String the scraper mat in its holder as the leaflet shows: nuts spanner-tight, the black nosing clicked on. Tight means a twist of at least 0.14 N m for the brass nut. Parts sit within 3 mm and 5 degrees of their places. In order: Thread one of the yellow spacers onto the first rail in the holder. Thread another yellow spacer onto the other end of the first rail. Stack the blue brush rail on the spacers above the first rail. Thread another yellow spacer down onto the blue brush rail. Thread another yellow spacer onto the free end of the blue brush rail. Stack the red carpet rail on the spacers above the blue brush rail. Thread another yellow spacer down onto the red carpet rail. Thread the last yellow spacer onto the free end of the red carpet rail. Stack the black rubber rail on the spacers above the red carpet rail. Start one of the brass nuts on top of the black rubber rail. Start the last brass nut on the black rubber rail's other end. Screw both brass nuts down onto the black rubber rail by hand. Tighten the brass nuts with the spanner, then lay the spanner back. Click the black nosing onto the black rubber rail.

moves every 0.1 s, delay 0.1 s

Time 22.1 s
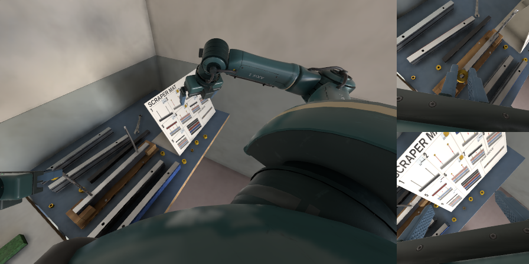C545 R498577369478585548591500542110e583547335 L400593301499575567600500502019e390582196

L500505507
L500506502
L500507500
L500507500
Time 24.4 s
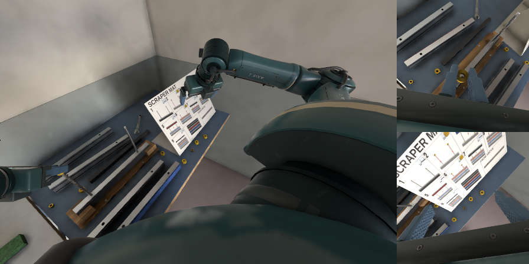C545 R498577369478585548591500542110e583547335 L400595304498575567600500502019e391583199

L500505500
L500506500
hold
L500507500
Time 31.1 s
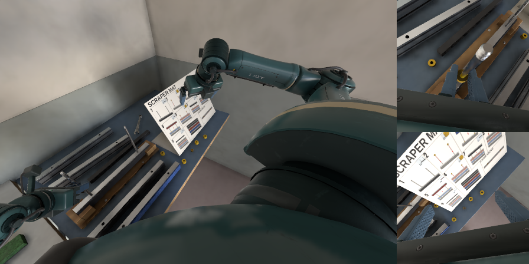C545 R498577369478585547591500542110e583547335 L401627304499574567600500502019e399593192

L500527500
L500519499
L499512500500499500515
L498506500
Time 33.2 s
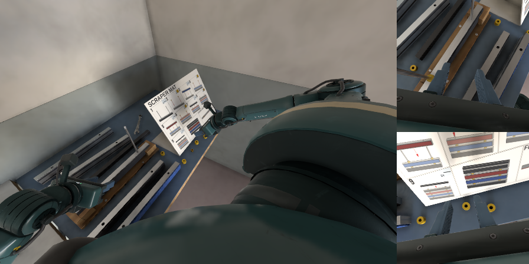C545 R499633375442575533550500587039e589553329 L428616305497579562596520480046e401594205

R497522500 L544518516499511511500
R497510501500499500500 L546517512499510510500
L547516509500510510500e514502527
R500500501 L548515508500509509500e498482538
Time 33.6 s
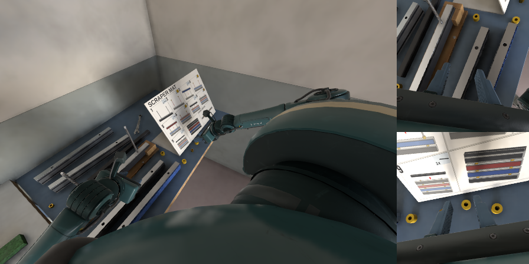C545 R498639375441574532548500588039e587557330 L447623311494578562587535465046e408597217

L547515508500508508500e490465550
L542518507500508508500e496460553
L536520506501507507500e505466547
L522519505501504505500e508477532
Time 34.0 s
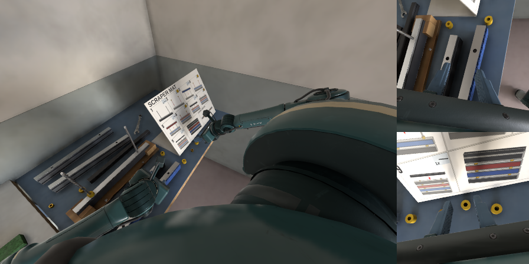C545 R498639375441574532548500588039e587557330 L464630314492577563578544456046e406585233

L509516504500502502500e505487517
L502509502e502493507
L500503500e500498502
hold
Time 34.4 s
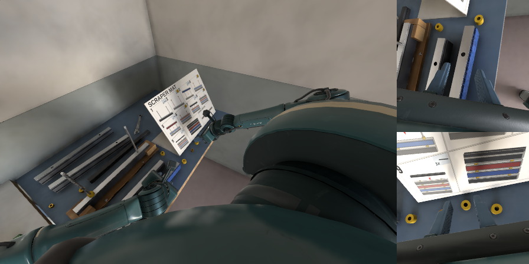C545 R498639375441574532548500588039e587557330 L468635316491576564576547455046e409578243

hold
hold
hold
R498507501
R497515502
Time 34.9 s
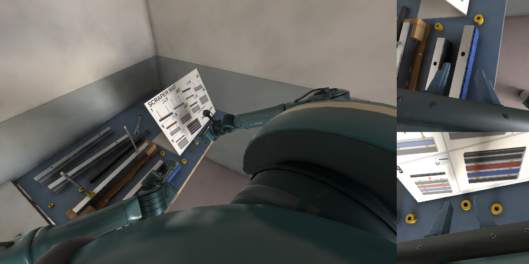C545 R498640376441574532548500588039e587558330 L468635316491576564576547454046e409578243

R496519502e490513503
R496519503e490511503
R496515502e492510502
R498512501e495508500
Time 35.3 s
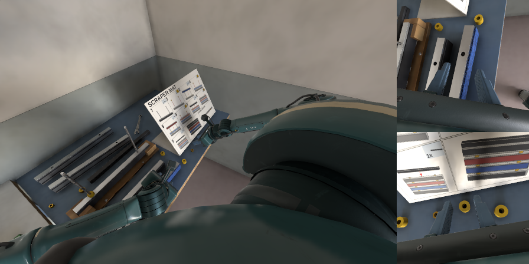C545 R496648376441574532548500588039e583563331 L468635315491576564576547454046e409579243

Re498506499
hold
hold
R500500500500500500477
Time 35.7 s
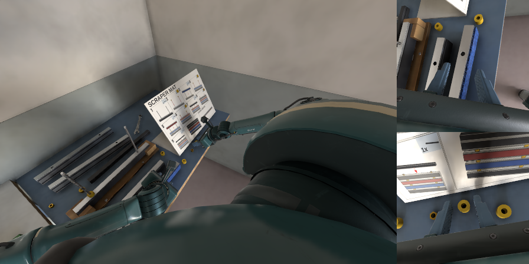C545 R496650376441574532548500588039e582564330 L468635315491576564576547454046e409579243

hold
hold
hold
hold
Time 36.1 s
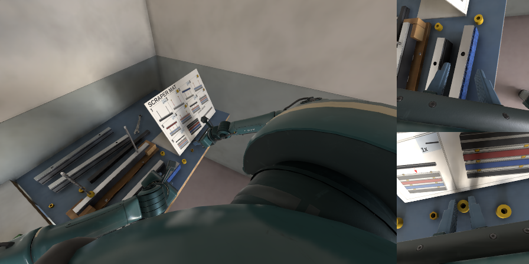C545 R496650376441574532548500588020e582564330 L468635315491576564576547454046e409578243

hold
R500500500500500500493
R500500500500500500504
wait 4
R500492500
R499483500
R493472497
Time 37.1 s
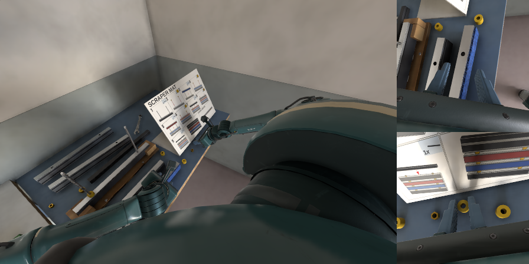C545 R496647376441574532548500588020e583564330 L468635315491576564576547454046e409578243

R486466493500498500500e504484503
R477464488500496500500
R470465485500495500500
R466467483500495500500
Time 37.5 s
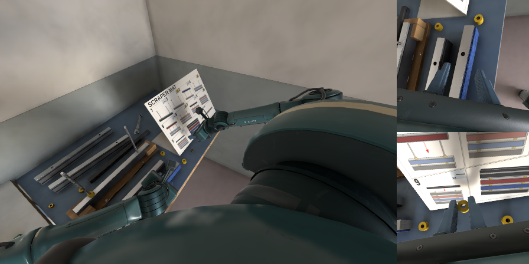C545 R487631372440574529544500590020e584558332 L468635315491576564576547454046e409579243

R465469482500495500500
R464469482500495500500
R464469482500495500500
R465469483500495500500
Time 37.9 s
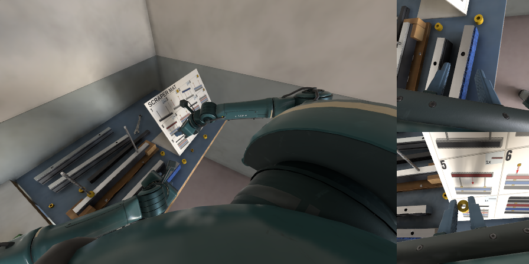C545 R473619365438574525538500593020e580560334 L468635315491576564576547454046e409579243

R465470483500496500500
R464469482500496500500
R464469482500495500500e471503512
R464470483500495501500
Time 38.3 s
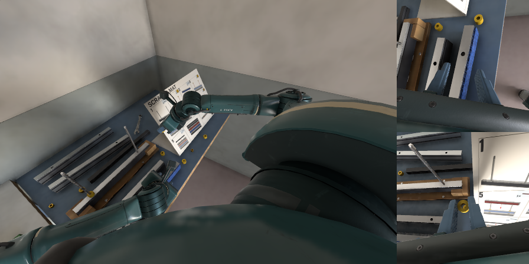C545 R456604356437575521530500595020e566563340 L468635315491576564576547454046e409578243

R464471484500496501500
R464475486500496500500
R464481490500497500500
R471491495500498500500
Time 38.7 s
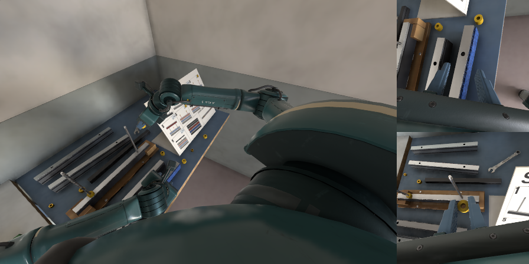C545 R442594351435574517525500597020e554564343 L468635315491576564576547454046e409578243

R480498500
R490501501
hold
hold
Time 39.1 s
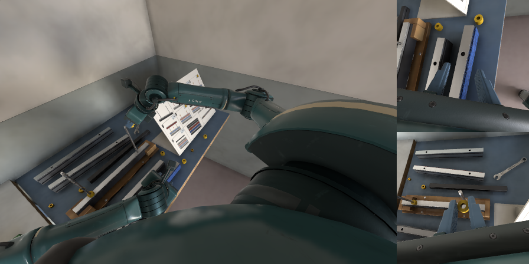C545 R435593350435574516524500597020e544565344 L468635315491576564576547454046e409578243

hold
hold
hold
R501500501
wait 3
R494499501
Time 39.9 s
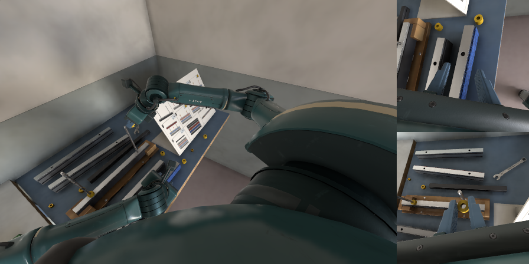C545 R435593351435574516524500597020e545565344 L468635315491576564576547454046e409578243

R487499501
R483499502
R484500502
R487502501
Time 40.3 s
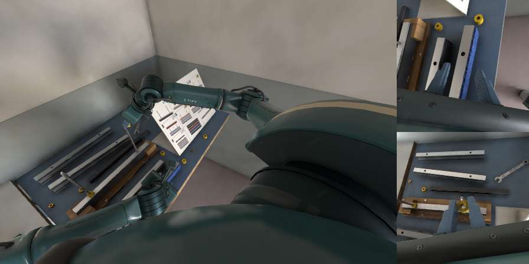C545 R430592351435574516524500597020e539565344 L468635315491576564576547454046e409578243

R491504501
R495506501
R498506500
R500506500
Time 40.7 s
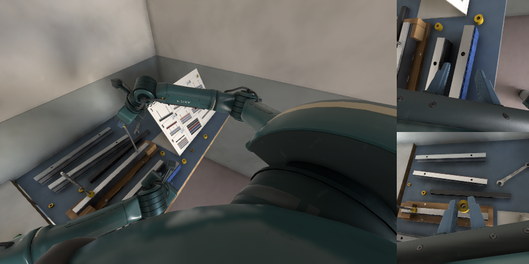C545 R426594351435574516524500597020e536566343 L468635315491576564576547454046e409578243

R501506500
hold
hold
hold
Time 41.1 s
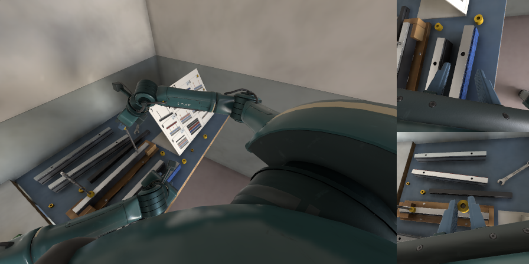C545 R426596351435574516524500597020e536567343 L468635315491576564576547454046e409578243

R500513500
R500527501
R499536500500499500500
R500538500
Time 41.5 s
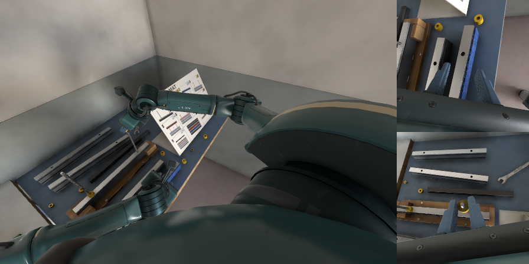C545 R426604352435574516524500597020e537571341 L468635315491576564576547454046e409578243

R500539500
R500538500e500511494
R500539500
R500538501
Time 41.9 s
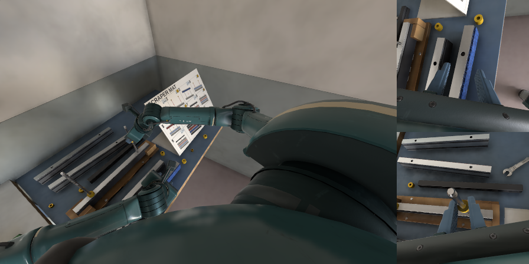C545 R426619351435574516523500597020e537575339 L468635315491576564576547454046e409578243

R500534500
R500527500
R500519500
R500512501500500500514
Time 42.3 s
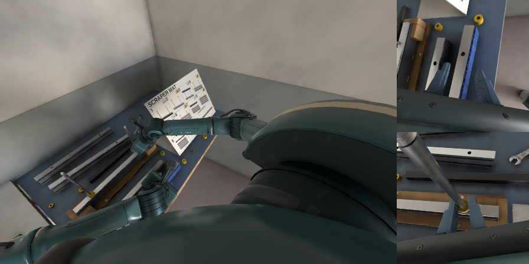C545 R426633351435574516523500597020e536581336 L468635315491576564576547454046e409578243

R500505500
hold
hold
hold
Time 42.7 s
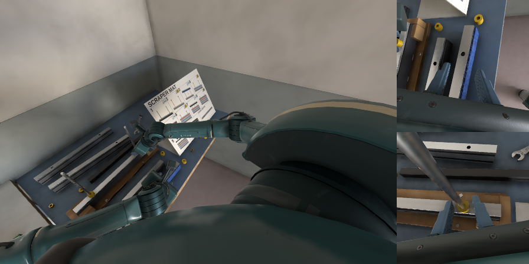C545 R426636351435574516523500597034e536582335 L468635315491576564576547454046e409578243

hold
L499507501500501500500e500497502
L498515502500502500500e500494505
L494519504e500492507
L492519505e501491507
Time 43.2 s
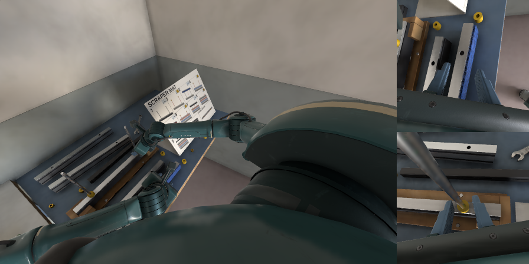C545 R426636351435574516523500597034e536582335 L468639316492576564575547453046e409576245

L493516505e502493506
L495511504e501495505
R500501500 L497506501
hold
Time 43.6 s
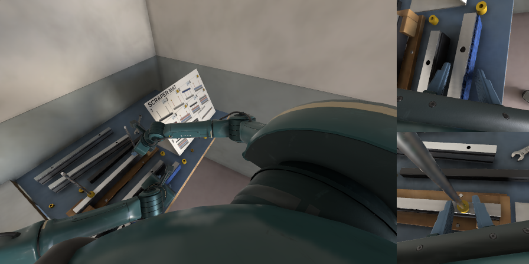C545 R426636351435574516523500597034e536582335 L465645318492576564575547453046e409574247

hold
L500499500500500500460
L500500500500500500460
L500500500500500500460
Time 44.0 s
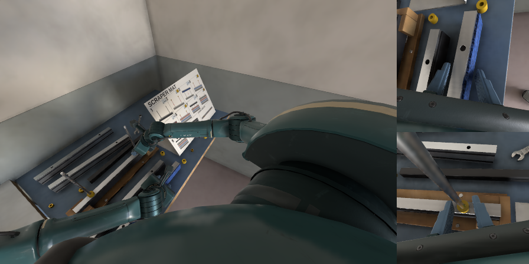C545 R426636352435574516523500597034e536582335 L465645318493576564575547453038e409574247

L499500500500500500462
hold
hold
hold
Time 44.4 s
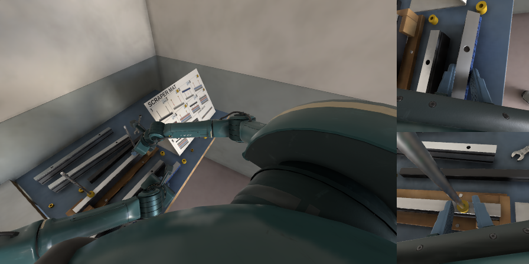C545 R426636352435574516523500597034e536582335 L465645318493576564575547453027e409574247

hold
R507496498
R515491496 L499501501
R524485495500501499500 L499494501
R529482494499502499500 L499485500
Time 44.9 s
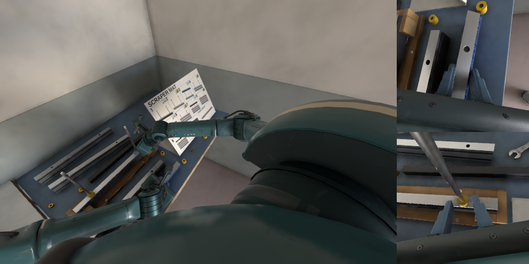C545 R432632350435575516524500597034e542580336 L465644318493576564575546453027e408574246

R538480493499505497500 L497474498499500500500
R546481494498508495500 L493469493498500499500
R550486495498511494500 L481469486497500497500
R552491496497512493500e536482499 L469473478496499494500e465474475
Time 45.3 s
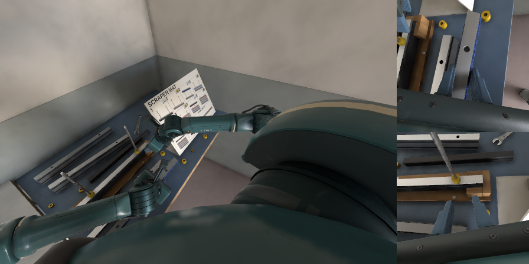C545 R451624348442579522535500594034e558575337 L460633314494578562576543452027e401566244

R551494497496512493500e534480498 L462475476495499492500e462471467
R547496499497512493500e530481497 L460476478495499491500e465469464
R536498500497509495500 L463471489494498491500
R524499501498506497500 L469464502494498491500
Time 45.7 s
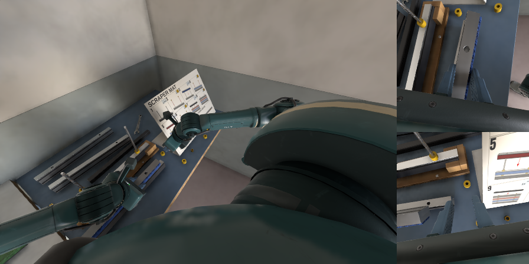C545 R471622347453584526549500587034e571568336 L444622306504583556582529451027e387554229

R512500501499503498500 L482460518495499492500
L493460530496499493500
L500461537497499495500
L502462538497500496500e512477524
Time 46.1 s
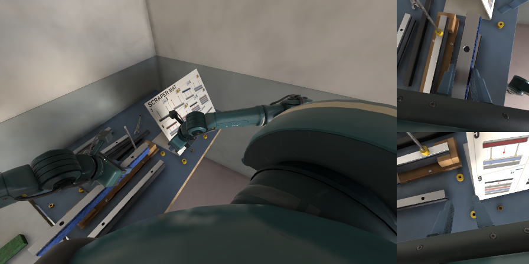C545 R474622347455585527552500586034e573566335 L439608315511585551585518451027e385544229

L501462538497500495500
L499463538497499494500
L496466536496498493500
L494471534496499493500
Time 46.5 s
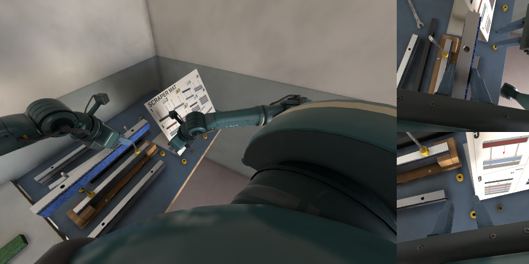C545 R474623347455585527552500586034e573566335 L438591334519587546587507452027e393536242

L494486525497499494500
L496501515
R500500500 L497505506499499499500
hold
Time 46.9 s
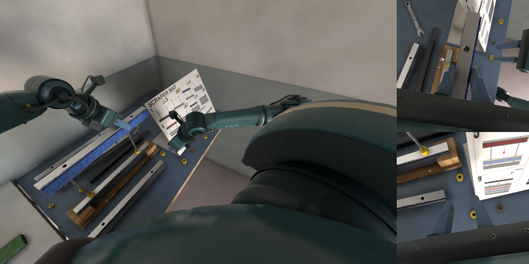C545 R474623347455585527552500586034e573566335 L437588341524587544588500452027e397537247

hold
hold
L491499501
L483499502500501500500
L478500502500502500500
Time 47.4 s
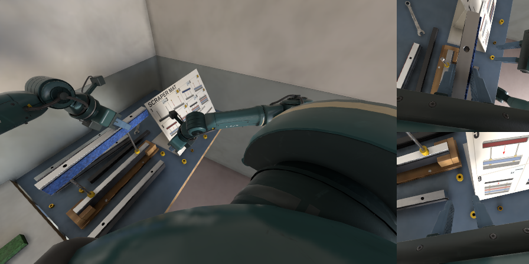C545 R474623347455585527552500586034e573566335 L434588342524587544588500452027e396538246

L479501502
L483502502
L488504501500500501500
L494506500
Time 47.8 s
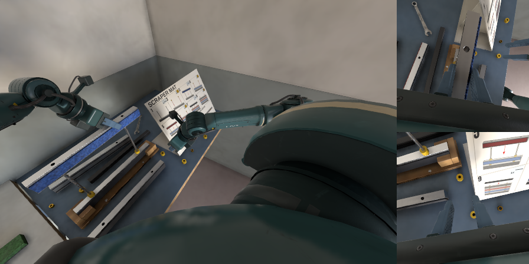C545 R474623347455585527552500586034e573566335 L427589343525586544587500451027e396539245

L498507500
L500507500
L500505500
L500503500
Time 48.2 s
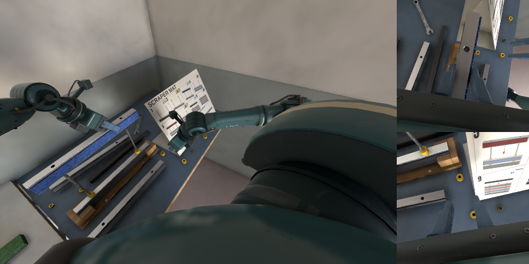C545 R474623347455585527552500586034e573566335 L425592343525586544587501450027e395541245

hold
L500499499
hold
L500498500499500500500
L499498501498500499500
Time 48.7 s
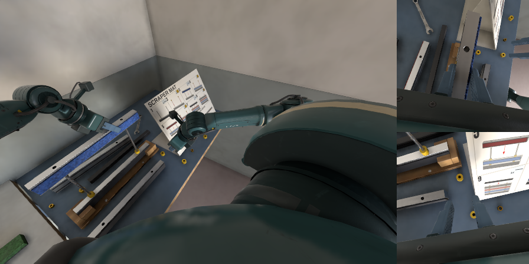C545 R474623347455585527552500586034e573566335 L425593343525586544587501451027e395542245

L499499502497500498500
L500501502497500498500
L500503501497500498500
L500505501497500499500
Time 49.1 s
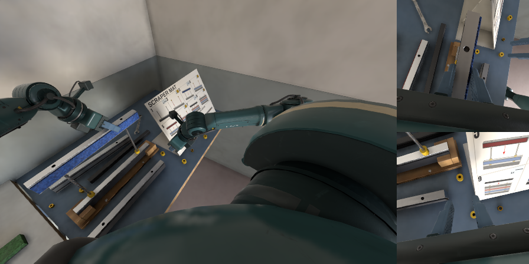C545 R474623347455585527552500586034e573566335 L425593344527587541587497451027e397542247

L500506501498501500500
L500505500501501500500
L500505499503501500500
L500505498503501500500
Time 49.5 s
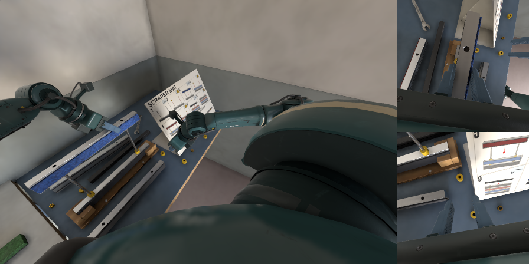C545 R474623348455585527552500586034e573566336 L424595344528587540587495450027e397543247

hold
L499506499
L499506499502501499500
hold
